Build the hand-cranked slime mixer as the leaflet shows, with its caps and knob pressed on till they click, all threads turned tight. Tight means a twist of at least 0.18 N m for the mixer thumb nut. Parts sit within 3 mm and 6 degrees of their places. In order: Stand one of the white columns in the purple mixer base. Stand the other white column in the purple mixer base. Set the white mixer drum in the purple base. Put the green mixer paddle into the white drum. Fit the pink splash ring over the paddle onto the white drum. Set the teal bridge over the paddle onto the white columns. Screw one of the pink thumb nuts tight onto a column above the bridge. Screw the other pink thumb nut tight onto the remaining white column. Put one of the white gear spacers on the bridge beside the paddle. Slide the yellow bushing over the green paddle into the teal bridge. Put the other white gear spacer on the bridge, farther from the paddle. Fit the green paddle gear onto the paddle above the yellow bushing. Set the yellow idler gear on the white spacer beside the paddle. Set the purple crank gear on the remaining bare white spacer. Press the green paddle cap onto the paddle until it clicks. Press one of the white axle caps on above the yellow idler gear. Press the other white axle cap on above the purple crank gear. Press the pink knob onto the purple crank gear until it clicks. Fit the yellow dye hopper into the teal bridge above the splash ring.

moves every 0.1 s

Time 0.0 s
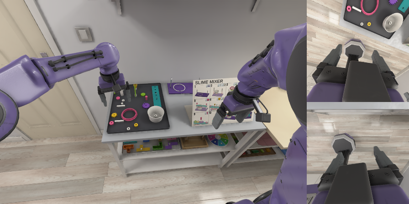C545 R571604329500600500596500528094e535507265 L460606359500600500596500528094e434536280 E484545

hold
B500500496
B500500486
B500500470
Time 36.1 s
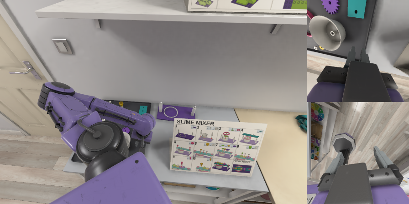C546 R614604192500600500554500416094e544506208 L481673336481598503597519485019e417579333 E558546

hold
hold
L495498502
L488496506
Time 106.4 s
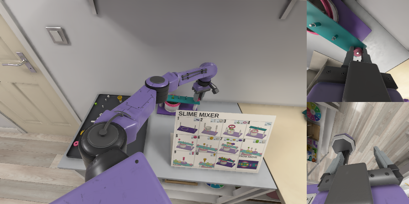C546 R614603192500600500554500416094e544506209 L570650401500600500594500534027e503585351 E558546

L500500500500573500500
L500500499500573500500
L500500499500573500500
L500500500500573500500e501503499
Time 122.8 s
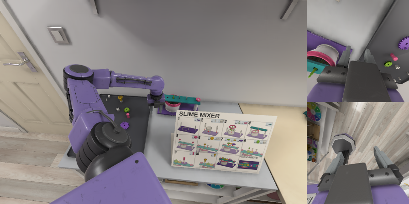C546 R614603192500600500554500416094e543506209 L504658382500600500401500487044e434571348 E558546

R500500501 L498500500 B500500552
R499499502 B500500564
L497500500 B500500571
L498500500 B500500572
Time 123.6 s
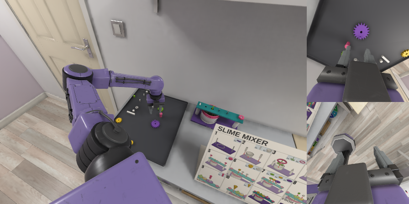C546 R614603192500600500554500416094e544506209 L503658382500600500401500487044e432571346 E558546

R500500498
L503499499
hold
hold
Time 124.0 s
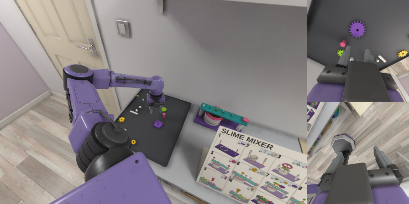C546 R614603192500600500554500416094e543506209 L503658382500600500401500487044e434571348 E558546

hold
hold
L493500498500497500500
L485501495500493500500
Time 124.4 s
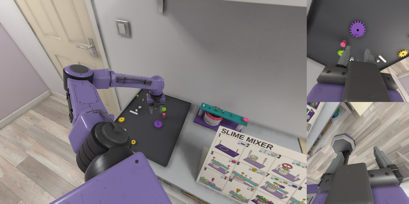C546 R614603192500600500554500416094e544506208 L503658382500600500401500487044e434571347 E558546

L471502492500487500500
L461503489500482500500
L452504487500479500500
L448504485500477500500
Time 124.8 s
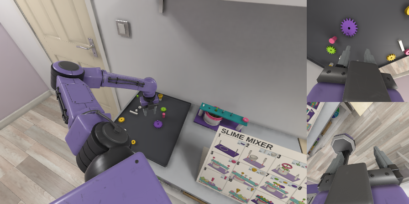C546 R614603192500600500554500416094e544506209 L492659379500600501405500469044e427564342 E558546

L446504484500476500500
L445504484499475500500e480470472
L445504484499475500500e483471472
L445504485499475500500e486473473
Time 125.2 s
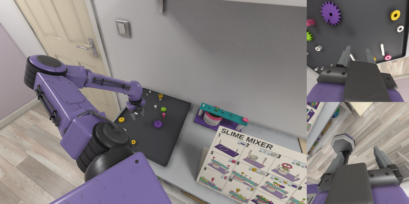C546 R614603192500600500554500416094e544506209 L477660374500600501415500447044e420555333 E558546

L445504485500476500500e488476473
L446505485500476500500
L445505485500476500500
L446505485500476500500
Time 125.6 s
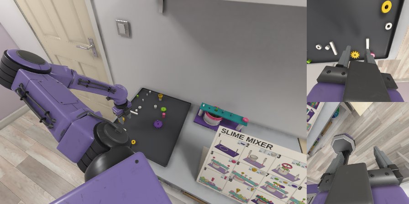C546 R614603192500600500554500416094e544506209 L456662369500600501436500423044e416547324 E558546

L449507485500477500500
L454511487500479500500
L468517491499486500500
L483520495499492500500
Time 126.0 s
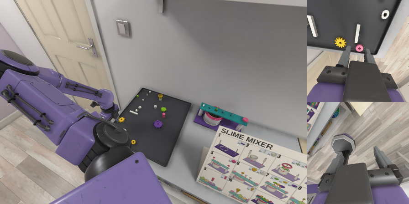C546 R614603192500600500554500416094e544506209 L441665364500600501456501410044e414545318 E558546

L494516499
L499509500
hold
hold
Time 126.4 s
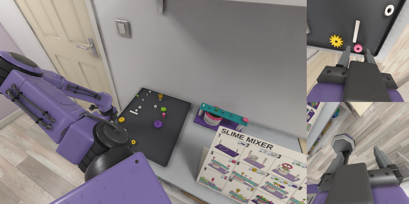C546 R614603192500600500554500416094e543506208 L439669364500600500459500409044e414547320 E558546

hold
L501505499
L502511499
L501516499
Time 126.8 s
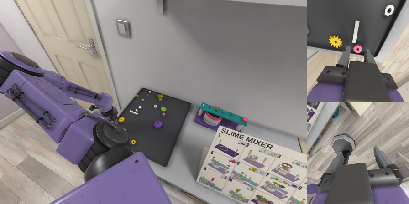C546 R614603192500600500554500416094e543506209 L439670364500600500459500409044e414547321 E558546

L501515499
L500510500
L500505500
hold
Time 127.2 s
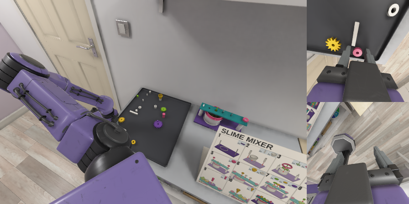C546 R614603192500600500554500416094e544506208 L440674364500600500459500409044e415549324 E558546

L500500500501501501470
hold
hold
L500500500500500500500
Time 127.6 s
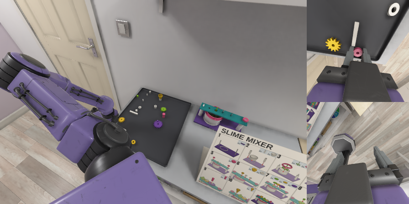C546 R614603192500600500554500416094e543506209 L440674364499600501458500409026e415549324 E558546

hold
hold
hold
L501490500500499500500
L505481501500498500500
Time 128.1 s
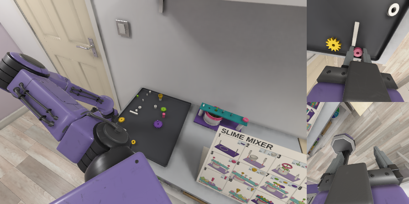C546 R614603192500600500554500416094e543506208 L440673364500600500458500409026e415549324 E558546

L521473504500493500500
L539473506500488500500
L556476509500483500500
L566479511499480500500
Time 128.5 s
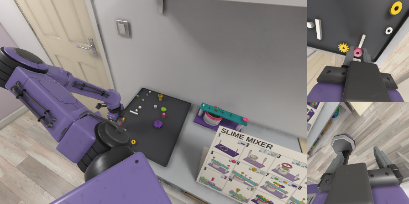C546 R614603192500600500554500416094e543506209 L452664366499600501471501404026e417546323 E558546

L570482513499479499500
L571482513500478499500
L571482513500478499500
L571482512500478500500
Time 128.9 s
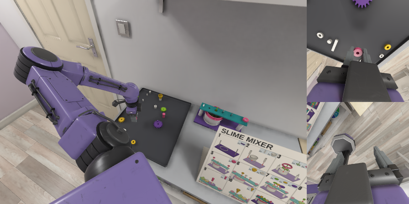C546 R614603192500600500554500416094e544506209 L476658370500600500496500400026e422549332 E558546

L571482513500478500500
L571483512500478500500e524531532
L571482513501477500500
L571482512500477499500
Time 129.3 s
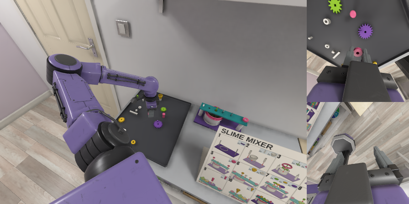C546 R614603192500600500554500416094e543506209 L496653374499600500518500402026e429559343 E558546

L570482513500477499500
L570482513500478499500
L571482513501478500500e548552524
L571483512501478500500
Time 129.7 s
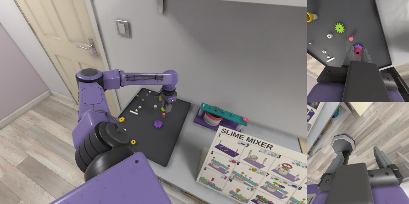C546 R614603192500600500554500416094e544506209 L519648379500600499542499409026e441577352 E558546

L572482512501478500500
L571482512501478500500
L571482512501478500500
L571482513501478500500e574513503
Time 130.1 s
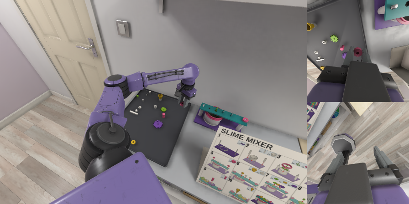C546 R614603192500600500554500416094e543506209 L545641384499600499566499425026e463587357 E558546

L571482513501478500500e576508497
L570483513501478500500e579500492
L568486512502479500500e578493486
L562491511502481499500e572491481
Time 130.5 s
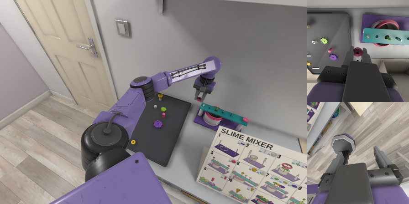C546 R614603192500600500554500416094e543506209 L568636388499600498582500443026e489588355 E558546

L543503508502487499500
L523513505501492499500
L507515503
hold
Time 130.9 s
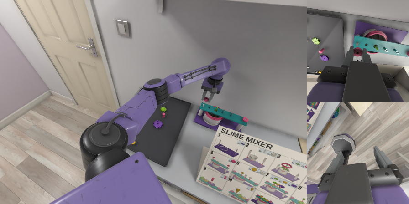C546 R614603192500600500554500416094e543506209 L577638389499600499587500451026e503587350 E558546

hold
hold
hold
L500508501
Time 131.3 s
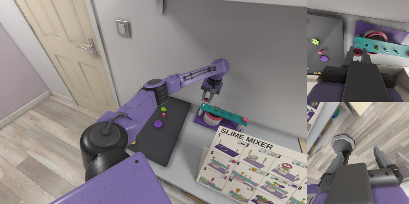C546 R614603192500600500554500416094e543506209 L577639389500600500587500451026e503588351 E558546

L499516501
L499522501
L500522500
L501519500
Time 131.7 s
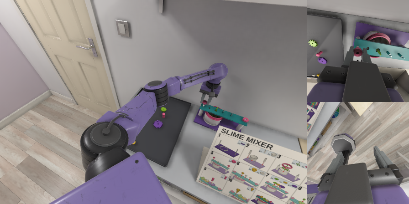C546 R614603192500600500554500416094e543506208 L577646390500600499587500451026e503589350 E558546

L500517500500504500500
L500511500500521500500e501507497
L500506500500541500500e500506497
L500502500500557499500e500505499
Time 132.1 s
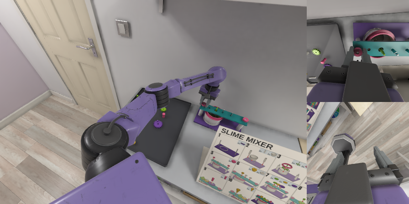C546 R614603192500600500554500416094e543506209 L577649390499600499577500436026e504591349 E558546

L500500500500564499500
L500500500500566499500
L500500500500566499500e500504500
L500500500500566499500
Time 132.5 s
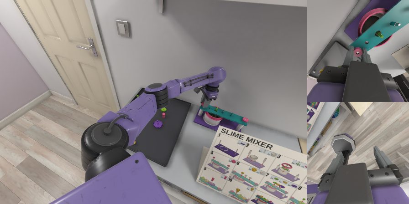C546 R614603192500600500554500416094e543506209 L577649390500600500514500401026e504592349 E558546

L500500500500565499500
L500500501500565500500e501502499
L500500501500565500500
L500500501500566500500
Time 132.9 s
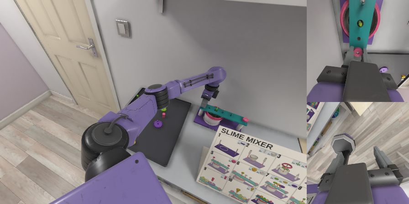C546 R614603192500600500554500416094e543506209 L577649390500600500436500424026e504593349 E558546

L500500501500562499500e501503499
L500500501500545499500
hold
hold
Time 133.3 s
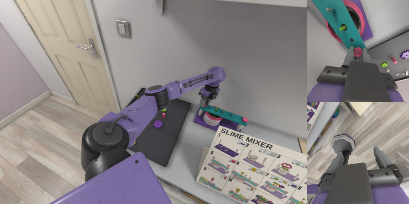C546 R614603192500600500554500416094e544506209 L577650390500600499407500463026e504594349 E558546

hold
hold
L500500501500479500510
L500500501501457500509
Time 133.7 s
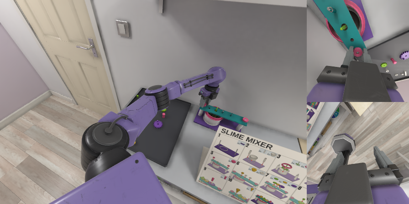C546 R614603192500600500554500416094e544506209 L577649390500600499411499454036e504594348 E558546

L500500501501439500500e498500501
L500500500500433500500
L500500499500432500500
L501500499500432500500e501498500
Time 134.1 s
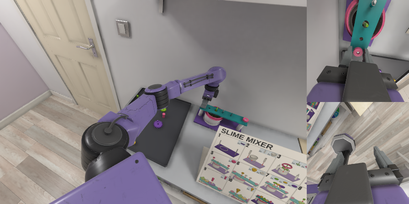C546 R614603192500600500554500416094e543506209 L577649390500600500467500406035e504593349 E558546

L500500500500432500500
L500500500500432500500
L500500500500432500500e500498501
L500500500500432500500
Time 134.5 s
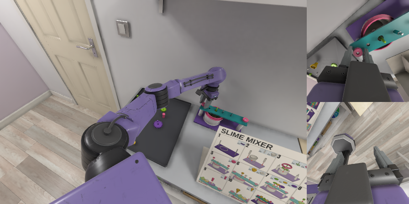C546 R614603192500600500554500416094e544506209 L577650390500600500542500409035e504592349 E558546

L500500500500432500500e501500500
L500500500500432500500
L500500500500432500500
L500500500500432500500e500499500
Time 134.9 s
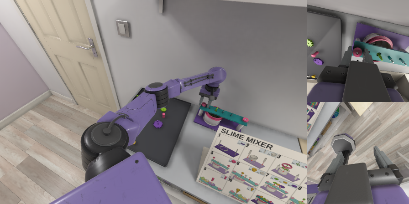C546 R614603192500600500554500416094e543506209 L577650390500600500594500465035e504591349 E558546

L499499500499432500500
L500499499499432500500
L500500500500432500500e500498501
L500500500500439500481
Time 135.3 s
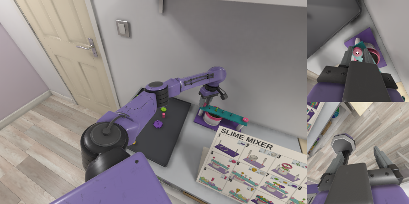C546 R614603192500600500554500416094e544506209 L577649390500600500591500541035e504590349 E558546

L500500500500475500500
L500500500500517500500
L500500500500551500500e501503499
L500500500500564500500
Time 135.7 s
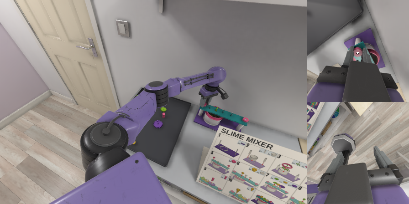C546 R614603192500600500554500416094e543506209 L577649390500600500596500527026e504590350 E558546

L500500500500568500500
L500500500500568500500e501503499
L500500500500568500500
L500499500500568500500e501505498
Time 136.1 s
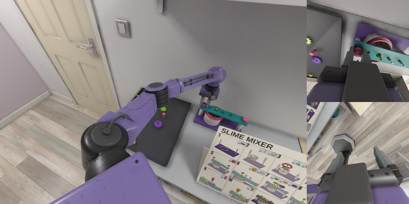C546 R614603192500600500554500416094e543506209 L577649390500600500588500452026e504591349 E558546

L500499500500568500500
L500499500500568500500
L500499500500568500500e500502499
L500499500500568500500
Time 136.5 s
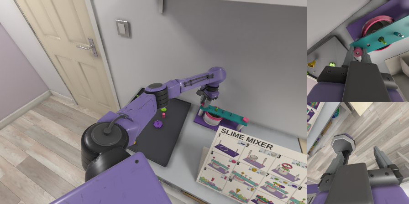C546 R614603192500600500554500416094e543506208 L577650390500600500538500407026e504592349 E558546

L500499500500569500500
L500499500500569499500e500503500
L500499500500568499500
L500499500500568499500
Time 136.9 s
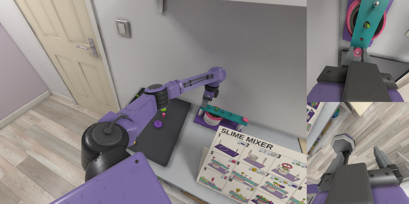C546 R614603192500600500554500416094e543506208 L577650390500600500453500412026e504593349 E558546

L500499500500568500500e501503498
L500499500500565500500
L500499500500546500500
L500499500500525500500
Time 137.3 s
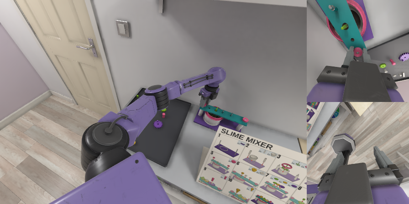C546 R614603192500600500554500416094e543506209 L577650390500600500408500460026e504594349 E558546

hold
hold
hold
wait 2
L500499500500479500510
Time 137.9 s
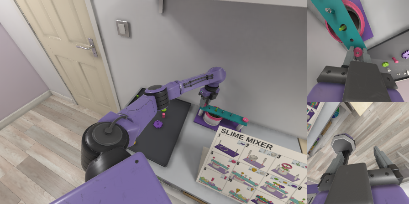C546 R614603192500600500554500416094e544506209 L577650390500600500407500463026e504594348 E558546

L500499500500457500509e501500500
L500499500500439500500
L500500500500433500500
L500500500500432500500e501499501
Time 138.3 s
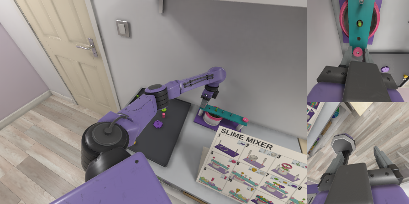C546 R614603192500600500554500416094e544506209 L577650390500600500449500414035e504593349 E558546

L500500500500432500500
L499500500499432500500
L500500500499432500500e501499500
L500500500500432500500
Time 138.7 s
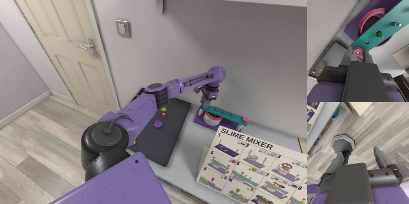C546 R614603192500600500554500416094e543506209 L577649390500600500524500403035e504592349 E558546

L500500499500432501500
L500500499500432501500e500498500
L500499500500432500500
L500500500500432500500
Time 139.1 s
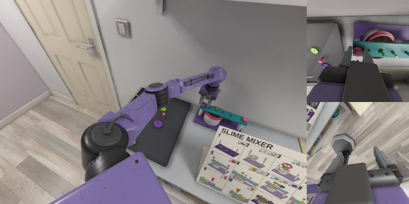C546 R614603192500600500554500416094e543506209 L577649390500600500585500448035e504591349 E558546

L499500500500432500500e499498501
L499500500500432500500
L499500500500432500500e500499501
L500500500500432500500
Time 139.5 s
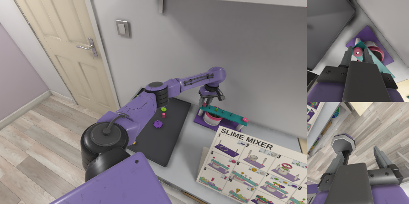C546 R614603192500600500554500416094e544506209 L577650390500600500599500513035e504591349 E558546

L500500500500439500481e499500500
L500500500500475500500
L500500500500517500500
L500500500500551500500e501502499
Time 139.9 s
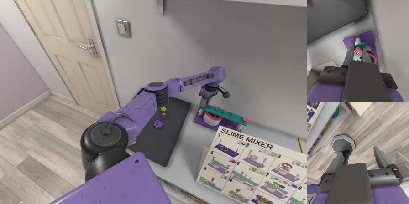C546 R614603192500600500554500416094e543506209 L577650390500600500590501544027e504590350 E558546

L500500500500564500500
L500500500500568500500e500504499
L500500500500568499500
L500500500500568499500e500505500
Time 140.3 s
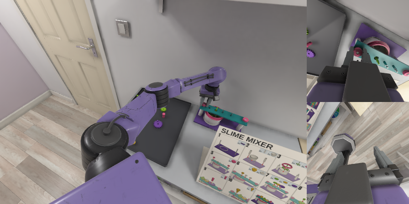C546 R614603192500600500554500416094e543506209 L577649390499600500595501470027e504591349 E558546

L500500500499568499500
L500500500500568500500
L500500500500568500500e500502499
L500500500500568500500
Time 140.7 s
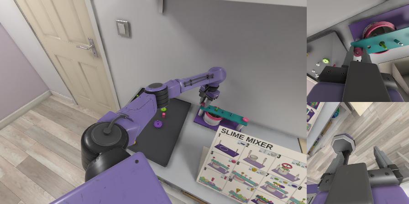C546 R614603192500600500554500416094e543506209 L577650390500600500547500412026e504592349 E558546

L500500500500568500500e500505498
L500500500499568499500
L500500500499568499500
L500500500499568500500e501503498
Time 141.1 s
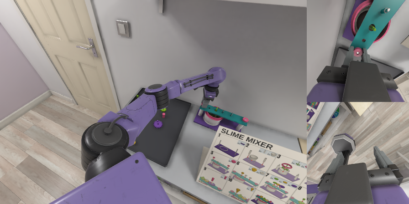C546 R614603192500600500554500416094e543506209 L577650390500600500480500402026e504593349 E558546

L500500500500568500500
L500500500500568500500
L500500500500565500500e500502499
L500499500500547500500
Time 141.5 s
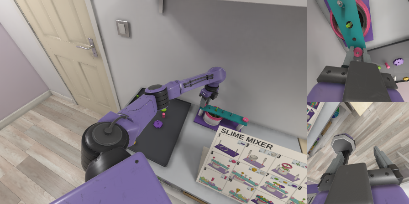C546 R614603192500600500554500416094e543506209 L577650390500600500413500451026e504593349 E558546

L500499500500526500500
hold
hold
hold
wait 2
